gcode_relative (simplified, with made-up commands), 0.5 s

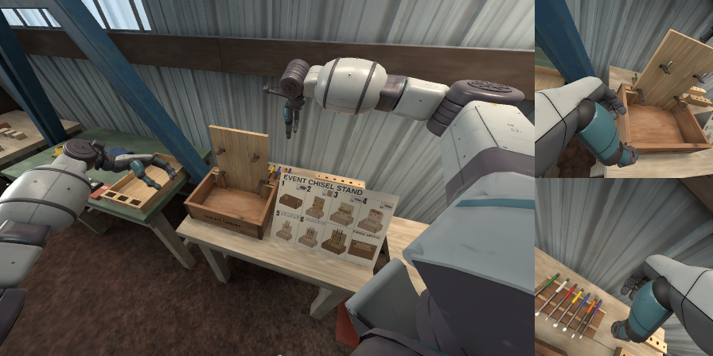R 680 -517 331, -12 8 -99, 65 -75 -14, 57, tips 21 20 153, 29 97 155, 5 97 155. L 775 35 233, -63 -44 -64, -71 67 23, 69, tips 21 -14 153, 30 -103 155, 6 -103 154. Base. Head -32 44. Camera 120 -43 736, 61 -38 -69, -53 -85 0

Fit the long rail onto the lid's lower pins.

T1 G91 G1 X-52.7 Y-85.8 Z-85.3 A-10.7 B14.2 C0.0 S56.9
T2 G91 G1 X0.0 Y0.0 Z0.0 A0.0 B0.0 C0.0 S69.3
